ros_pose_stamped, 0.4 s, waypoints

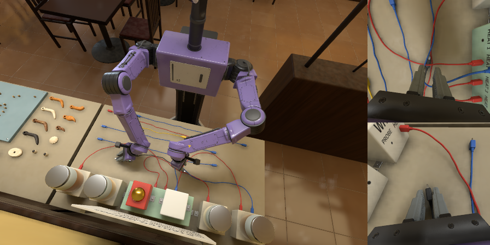R 535 -300 20, 24 -67 -70, -94 -35 0, 21. L 518 63 88, 6 17 -98, 95 -31 1, 21. Base. Camera 745 72 993, -47 -6 -88, -21 98 5
right_pose: {position: {x: 0.5345, y: -0.3002, z: 0.0202}, orientation: {x: 0.758, y: -0.528, z: 0.315, w: 0.220}}
right_gripper: {position: 0.0209}
left_pose: {position: {x: 0.5179, y: 0.0628, z: 0.0880}, orientation: {x: -0.807, y: -0.584, z: -0.074, w: 0.050}}
left_gripper: {position: 0.0208}
base: {forward: 0.0000, left: 0.0000, turn_left: 0.000}

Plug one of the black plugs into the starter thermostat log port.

right_pose: {position: {x: 0.5346, y: -0.3002, z: 0.0199}, orientation: {x: 0.758, y: -0.528, z: 0.315, w: 0.220}}
right_gripper: {position: 0.0000}
left_pose: {position: {x: 0.5182, y: 0.0625, z: 0.0878}, orientation: {x: -0.806, y: -0.585, z: -0.075, w: 0.051}}
